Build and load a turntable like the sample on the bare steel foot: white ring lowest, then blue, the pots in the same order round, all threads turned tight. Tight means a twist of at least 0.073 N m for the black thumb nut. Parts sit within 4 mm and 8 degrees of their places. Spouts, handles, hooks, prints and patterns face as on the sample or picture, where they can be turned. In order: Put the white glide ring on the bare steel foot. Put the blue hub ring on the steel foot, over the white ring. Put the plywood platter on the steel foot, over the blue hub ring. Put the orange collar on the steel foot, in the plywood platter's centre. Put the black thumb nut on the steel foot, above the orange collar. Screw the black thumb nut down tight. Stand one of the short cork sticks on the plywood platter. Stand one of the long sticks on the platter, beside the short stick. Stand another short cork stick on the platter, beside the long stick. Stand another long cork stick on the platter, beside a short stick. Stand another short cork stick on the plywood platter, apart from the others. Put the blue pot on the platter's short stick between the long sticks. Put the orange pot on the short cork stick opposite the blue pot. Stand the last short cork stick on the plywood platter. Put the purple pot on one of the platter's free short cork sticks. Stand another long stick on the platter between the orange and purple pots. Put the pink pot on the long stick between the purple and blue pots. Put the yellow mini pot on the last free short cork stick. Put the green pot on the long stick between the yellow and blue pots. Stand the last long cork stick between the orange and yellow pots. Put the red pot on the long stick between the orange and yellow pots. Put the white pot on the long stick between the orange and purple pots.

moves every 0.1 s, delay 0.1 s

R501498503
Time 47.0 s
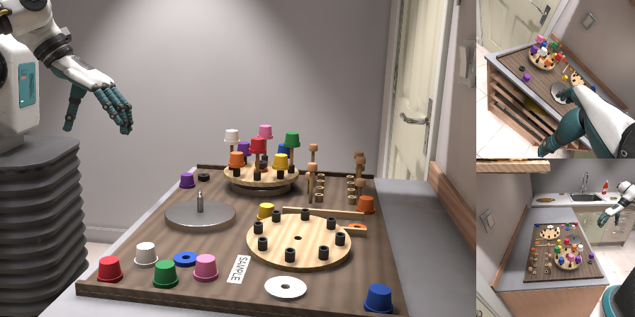C516 R434547476500600500600500493096t515488623i521606624m504606625r487607622l472604602e353520426

hold
Ri501500500r500489501l500498501
Ri502500500m501500500r500458494l502476507
Ri502500500m502500500r502437467l506446496
Rm502500500r503449447l507439468
Rr502476456l505461455
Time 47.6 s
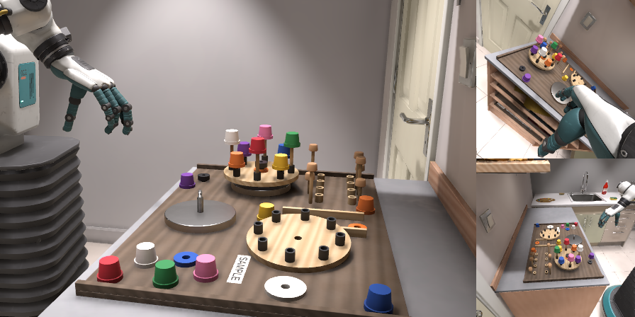C516 R434547476500600500600500493096t515488623i523605624m505606625r488551603l476563606e353520426

Rr501496479l501489465
Rl500501483
Rr500500498
R501495502r500501496l501500497
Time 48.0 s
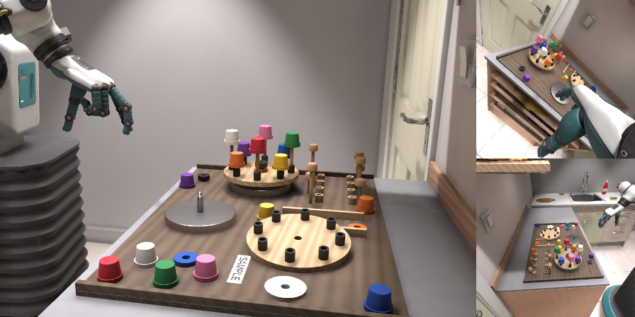C516 R434547476500600500600500493096t515488623i523606624m506606625r490539570l478539562e353520426

R501488502e506506500
R500479503r500500498e511510501
R501473503r500500499e514507503
R501472503e516505505
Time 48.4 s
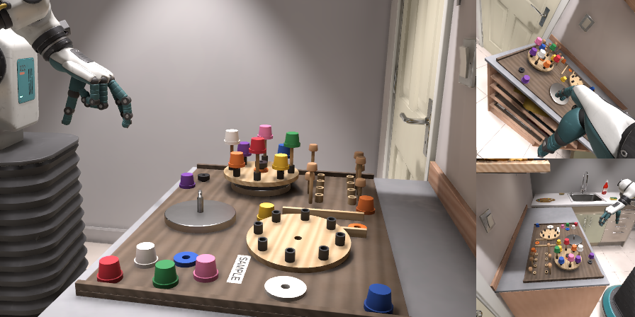C516 R434541476500600500600500493096t515488623i523606624m506606625r490540567l479539560e358524427

R501471503499500500500e515499505
R501474503e508491504
R501477502e502485503
R501479502e499483502
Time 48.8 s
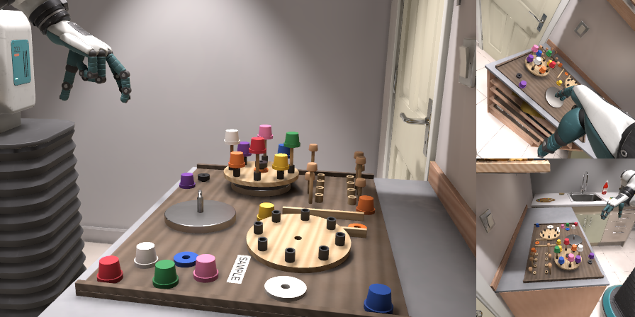C516 R434530476501600500600499493096t515488623i523606624m506606625r490540566l479539560e363522429

R501483502e494480500
R501491502e491482499
Re493489498
hold
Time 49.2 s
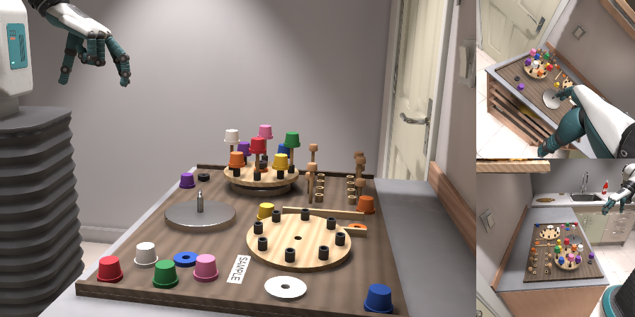C516 R434525476500600500600500493096t515488623i523606624m506606625r490540566l479539560e362516429

hold
R501497502
hold
B501496500
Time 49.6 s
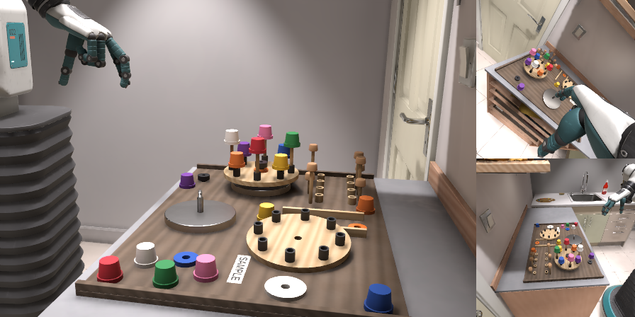C516 R434525476500600500600500493096t515488623i523606624m506606625r490540566l479539560e362517429

B504487502
B509474503
B513463504
R503501495501500501500 B516455506
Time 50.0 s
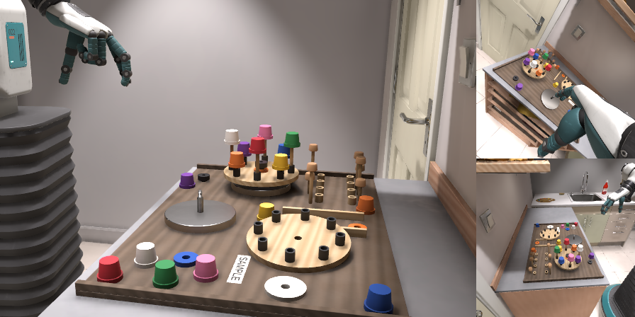C516 R436524470501600499600499494096t515488623i523606624m506606625r490540566l479539560e365516419

B517450507
B517449506
B516453505
B513460505
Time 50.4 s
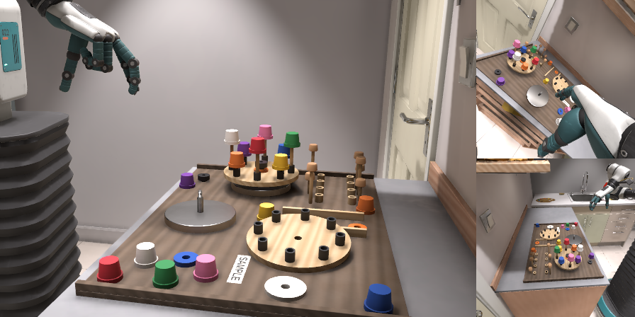C516 R445525447500600500600500496096t515488623i523606624m506606625r490540566l479539560e375517397

B510470504
B506482502
hold
hold
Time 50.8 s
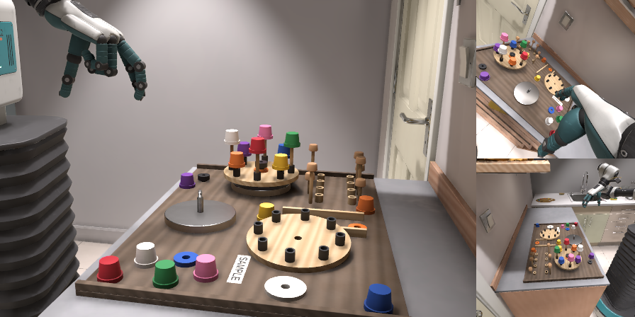C516 R449525436500600500600500497096t515488623i523606624m506606625r490540566l479539560e380519389

hold
hold
hold
hold
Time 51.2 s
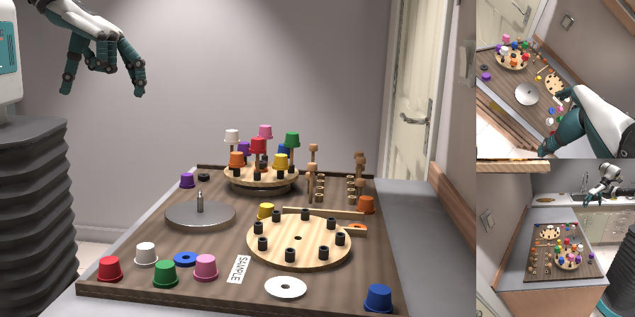C516 R448524439500600500600500497096t515488623i523606624m506606625r490540566l479539560e379517389

hold
hold
R500497504
hold
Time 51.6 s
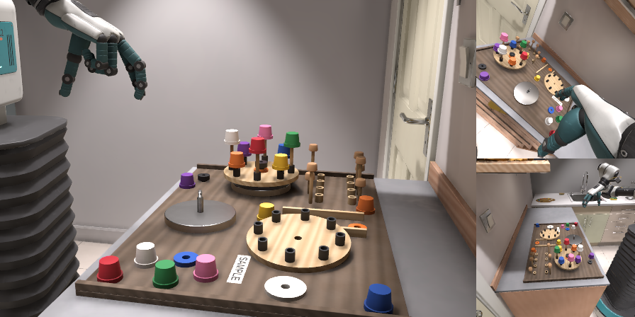C516 R448525437500600500600500497096t515488623i523606624m506606625r490540566l479539560e379517389

hold
R501498502
R502498503502501500500
R503498504503502500500
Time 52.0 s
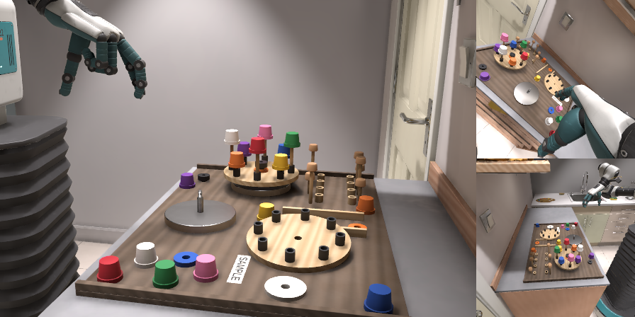C516 R448525438500600500600500497096t515488623i523606624m506606625r490540566l479539560e379518389

R504497505504503500500
R505496506506503499500
R506496507508504499500
R506496507509505500500
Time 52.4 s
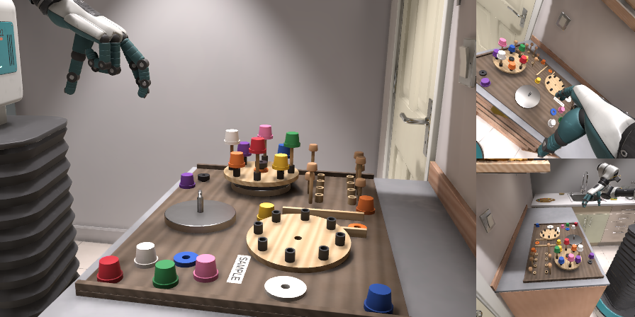C516 R450524439501600508600500492096t515488623i523606624m506606625r490540566l479539560e380519389

R508496508511506500500
R510495509513507499500
R511494510514508500500
R511493510515509500500
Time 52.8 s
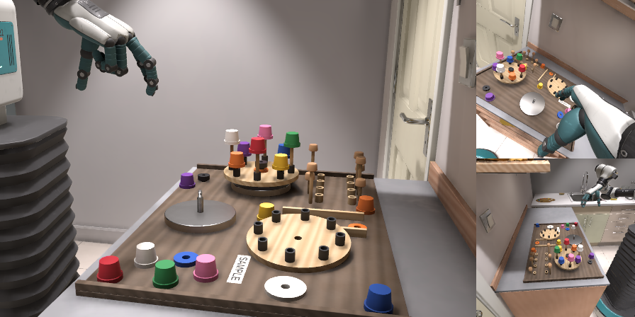C516 R454523443503597526598501483096t515488623i523606624m506606625r490540566l479539560e382521390

R512492510517509500500
R513491510518510501500
R514490510520511502500
R516490510521511502500
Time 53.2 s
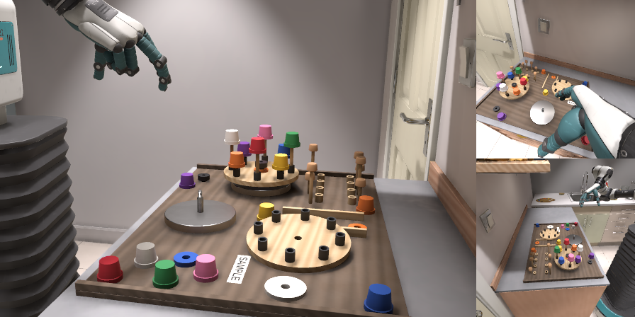C516 R459519447508587549595509470096t515488623i523606624m506606625r490540566l479539560e384524392

R517489509523512503500
R517488508525513503500
R518487507525513504500
R519487506527514506500
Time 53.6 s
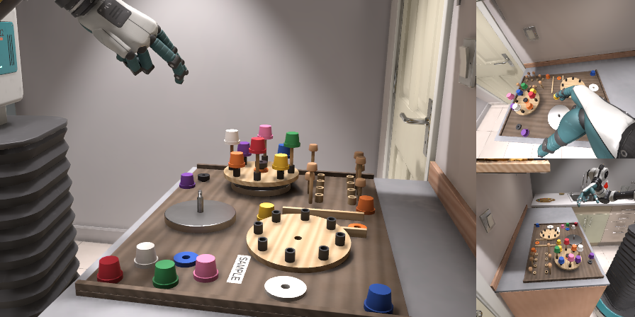C516 R467514451516564575587526459096t515488623i523606624m506606625r490540566l479539560e387529394

R520486504528514506500
R521486502529514507500
R522486501531514509500
R522487499532514510500
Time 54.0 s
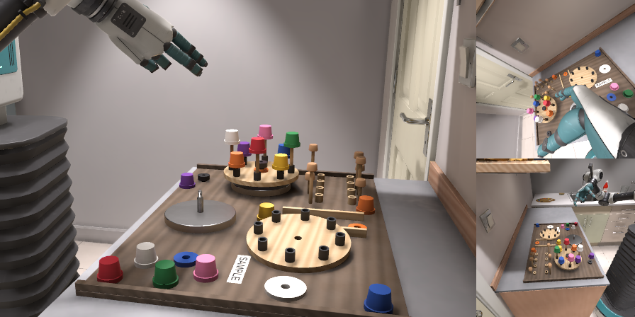C516 R477508453529530591574553459096t515488623i523606624m506606625r490540566l479539560e390533398

R523488496533514511500
R523489493534514512500
R524491491536514513500
R525493489537513514500
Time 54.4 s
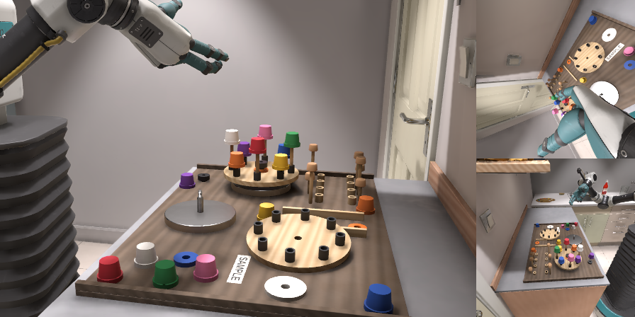C516 R488502450547489588555581481096t515488623i523606624m506606625r490540566l479539560e393539402

R525496488537513516500
R525499486538512517500
R525502485539511517500
R525505484540511518500
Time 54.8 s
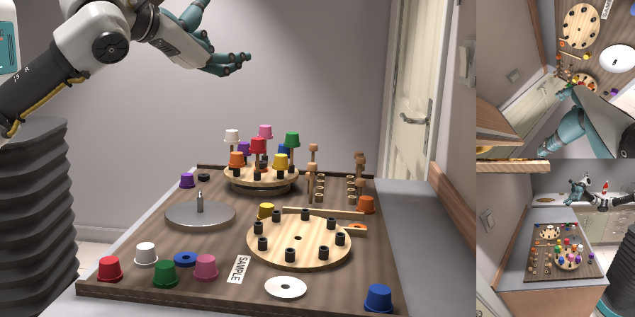C516 R500500442567459561534591523096t515488623i523606624m506606625r490540566l479539560e397544408

R524509483542511518500
R523513484542509518500
R523518484542508519500
R523521485542508520500
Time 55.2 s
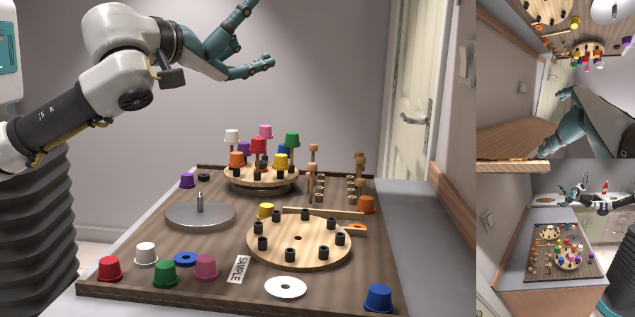C516 R512505433586454521518567572096t515488623i523606624m506606625r490540566l479539560e400549414

R522524487543507520500
R520526489544507519500
R520526488546508517500
R523516483547511513500
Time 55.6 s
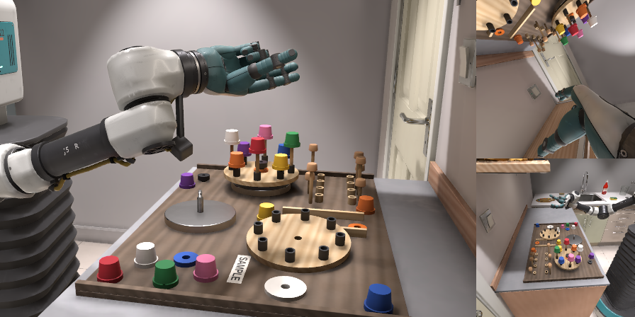C516 R523518425597480487516512598096t515488623i523606624m506606625r490540566l479539560e404554422

R523498477542515505500
R520483472534519499500
R516478469531520497500
R512479470530519496500
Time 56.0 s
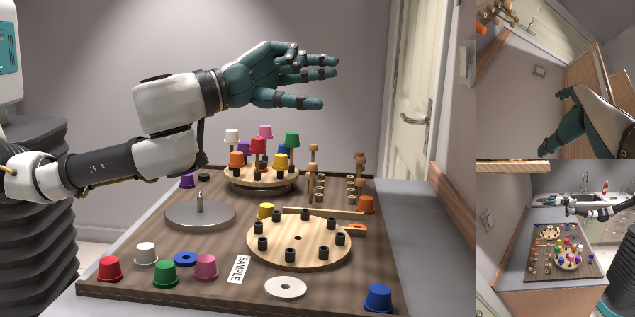C516 R533518413591502460537457582096t515488623i523606624m506606625r490540566l479539560e410554428

R509484470529519495500
R506488472529519495500
R503492475529518496500
R501495477529517496500
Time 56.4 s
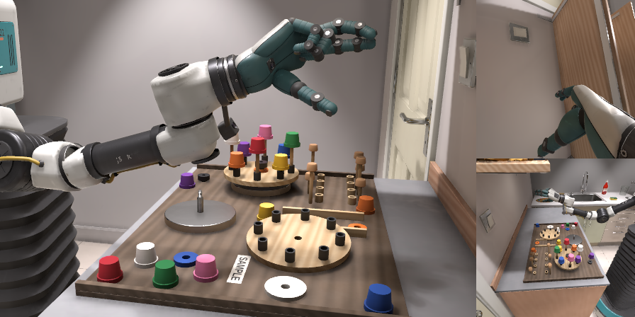C516 R537514398578520441551424542096t515488623i523606624m506606625r490540566l479539560e417551435

R498498480528517496500
R496501483527517496500
R495504487526516497500
R495507490525516497500
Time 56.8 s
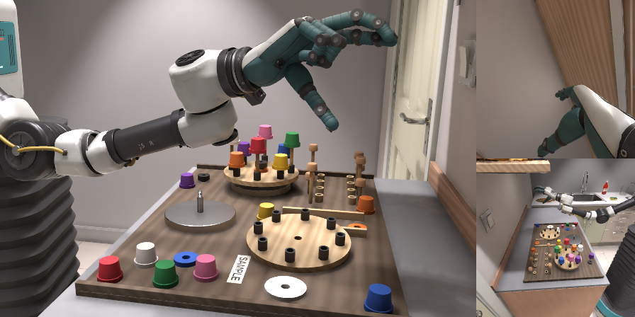C516 R536517389565543437550414493096t515488623i523606624m506606625r490540566l479539560e423548440

R493509492524516498500
R491512491522515501500
R488516488521513506500
R487520486519510512500
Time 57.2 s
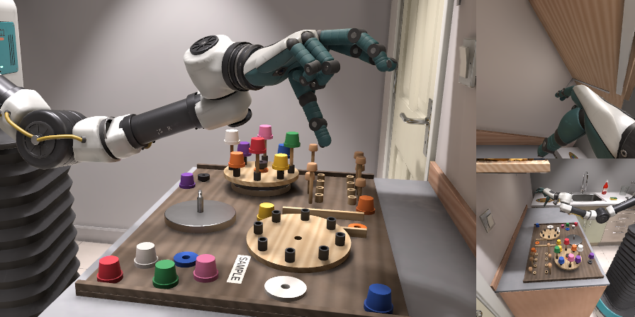C516 R533524385552564443544423453096t515488623i523606624m506606625r490540566l479539560e427544444

R486521488517507515500
R487521494516504516500
R488521500516501516500
R489519505515498515500
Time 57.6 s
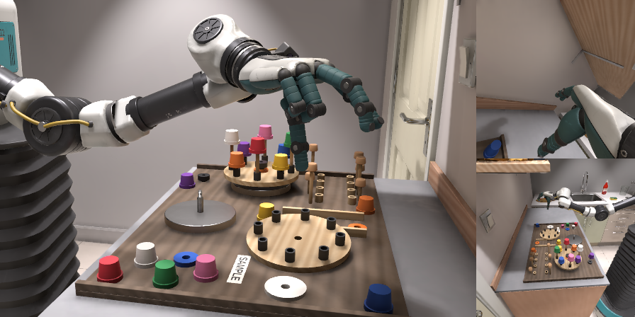C516 R527535381531586460553450431096t515488623i523606624m506606625r490540566l479539560e430538443

R489517508513495514500
R490514509512493513500
R492512509510492512500
R494510508508490510500
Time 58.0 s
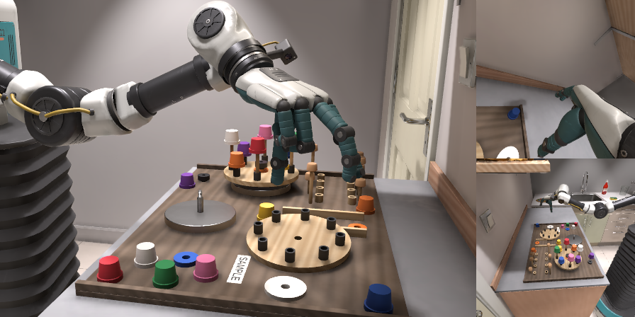C516 R522544385514597480566476429096t515488623i523606624m506606625r490540566l479539560e432534441

R495508507506489507500
R496506506505488505500
R496505506505488505500
R497504506504489504500
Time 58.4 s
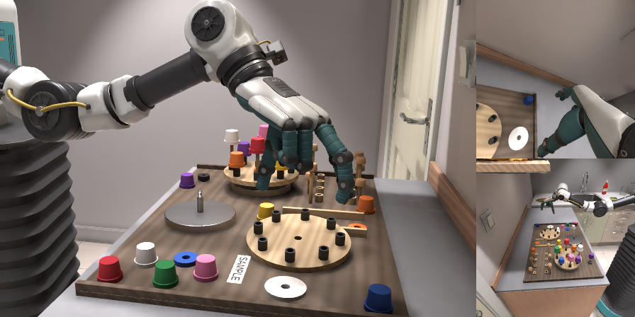C516 R521549388505599491579490440096t515488623i523606624m506606625r490540566l479539560e431532438

R497503506503490503500
R497502506503491502500
R497501505503492502500
R497501505502493501500
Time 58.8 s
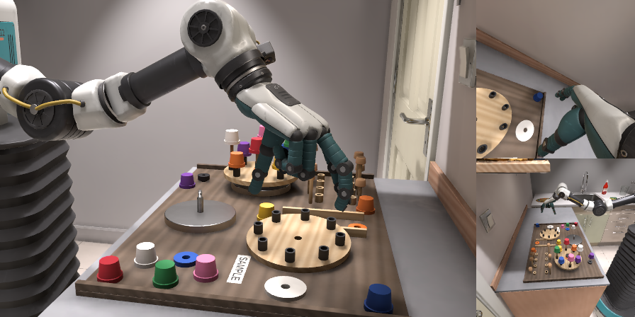C516 R520551390502600496588497452096t515488623i523606624m506606625r490540566l479539560e430532436

R498500504502494501500
R498500504502494501500
R498498504501496500500
R498499503501497500500
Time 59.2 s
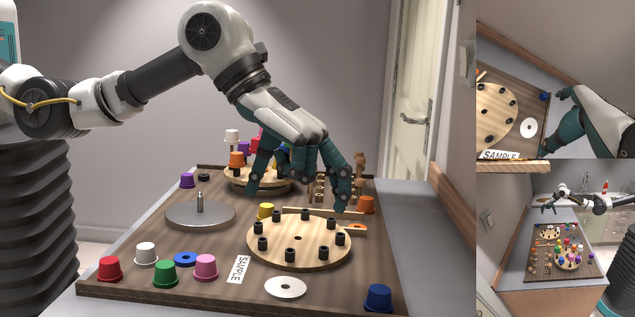C516 R519552392500600499592500461096t515488623i523606624m506606625r490540566l479539560e430532435

hold
R498498501500499500500
hold
hold
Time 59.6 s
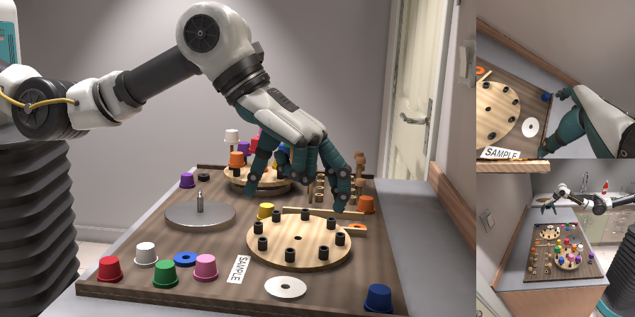C516 R519552392500600500593500463096t515488623i523606624m506606625r490540566l479539560e430532435

hold
hold
R498497502
R498496503
R498496502
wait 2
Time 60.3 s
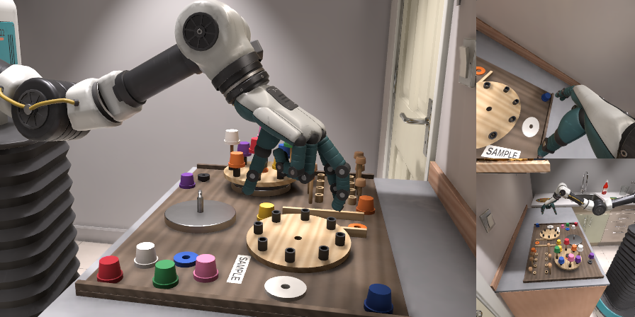C516 R519551392500600500593500463096t515488623i523606624m506606625r490540566l479539560e430532435

hold
R498501502t500501500m500499500
R498507502
R498519502
R498531503
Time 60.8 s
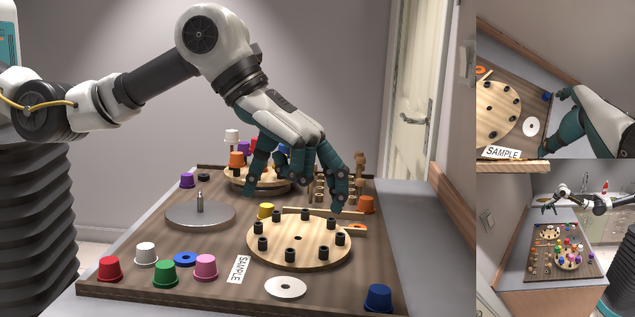C516 R519554392500600500593500463096t515489623i523606624m506606625r490540566l479539560e429534435

R497540503
R497541503t500509501i500492501m500494500
R498532503t500516501i500485501m500488500
R498519502t500515501i501486501m500488500
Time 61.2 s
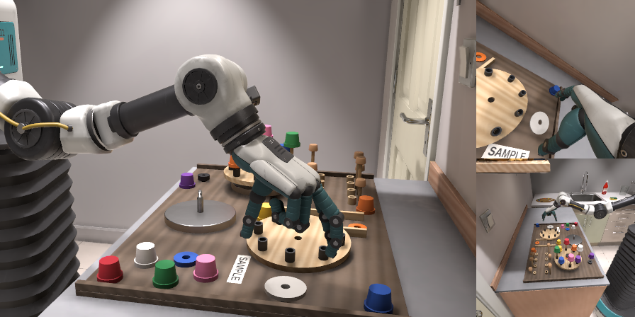C516 R518572393500600500593500463093t515494624i523600625m506602625r490540566l479539560e425542436

R498507502499500500500t500513500i501489500m500488500
Rt500507500i500489500m500488500
R499498501500500500500t500507500i500491500m500488500
R499498501t500505500i500496500m500495500
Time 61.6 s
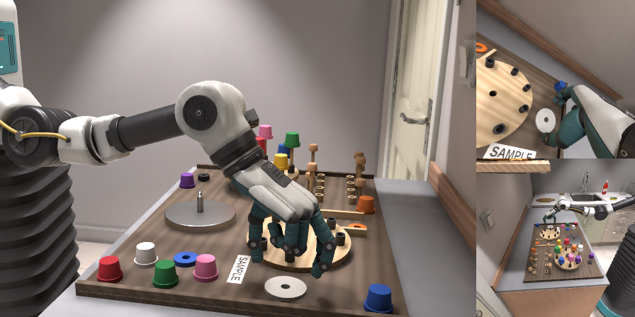C516 R518575393500600500593500463061t515509624i524584626m506586625r490540566l479539560e424543436

Rt500501500m501500500
Rt500508499i500496499m500497499r500500499l500500499
Rt500499500i500499500m500499500r500501500
Rt500508500i500496500m500495500r500500499
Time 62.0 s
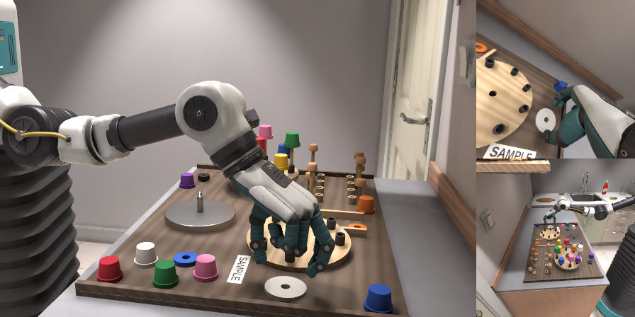C516 R518576393500600500593500463050t515515624i524579625m506581625r490540566l479539559e424543436

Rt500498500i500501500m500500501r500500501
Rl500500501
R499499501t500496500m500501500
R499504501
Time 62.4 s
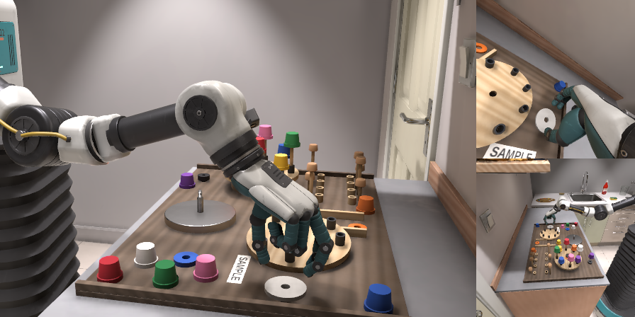C516 R518575393500600500593500463051t515515624i524580625m506580626r490540566l479539560e424543436

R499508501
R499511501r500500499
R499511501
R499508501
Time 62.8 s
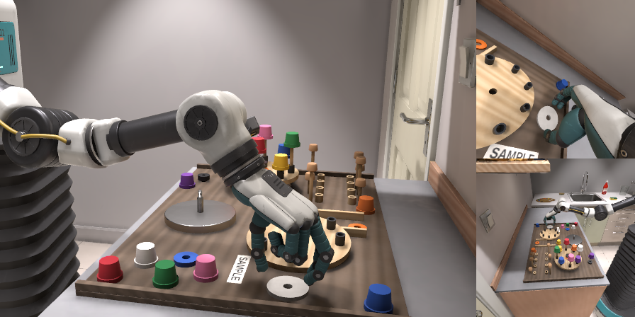C516 R518580393500600500593500463052t515513624i524580625m506580625r490540566l479539560e424544436

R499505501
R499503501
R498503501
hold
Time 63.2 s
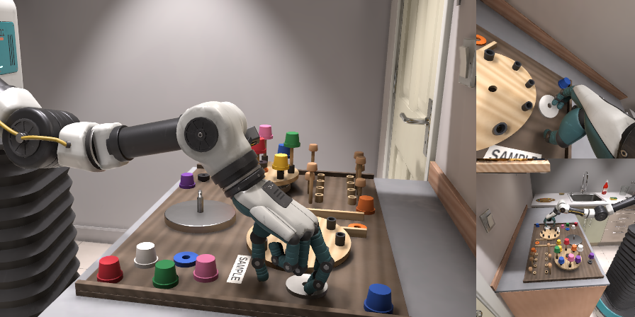C516 R518582393501600500593499463052t515513624i524580625m506579625r490540566l479539560e424544437

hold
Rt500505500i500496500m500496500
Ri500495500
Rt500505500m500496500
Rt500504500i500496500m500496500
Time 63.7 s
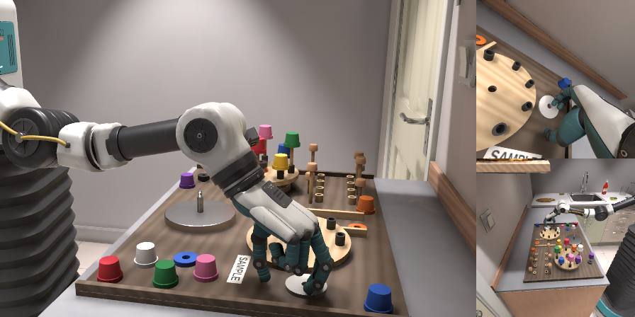C516 R519582393501600499593499463044t515517624i524577625m506576625r490540566l479539560e424544437

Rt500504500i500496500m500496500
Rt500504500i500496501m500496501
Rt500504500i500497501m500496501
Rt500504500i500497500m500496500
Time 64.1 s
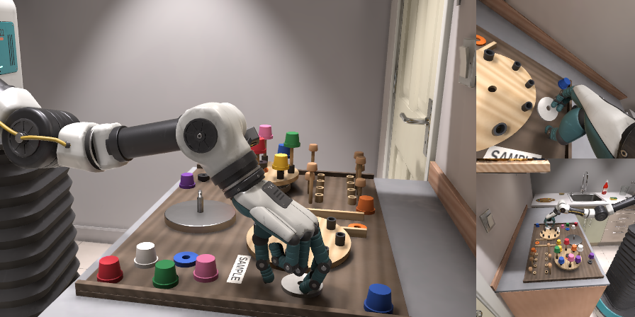C516 R519582393501600500593499463035t515521624i524572625m506571625r490540566l479539560e424544437

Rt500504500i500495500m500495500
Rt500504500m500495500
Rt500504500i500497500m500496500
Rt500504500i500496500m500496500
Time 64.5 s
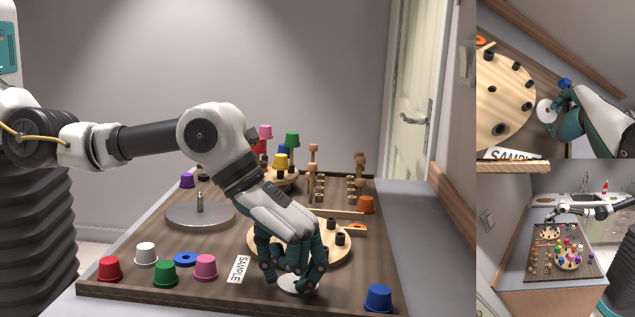C516 R519582393501600500593499463025t515526624i524566625m506565625r490540566l479539560e424544437

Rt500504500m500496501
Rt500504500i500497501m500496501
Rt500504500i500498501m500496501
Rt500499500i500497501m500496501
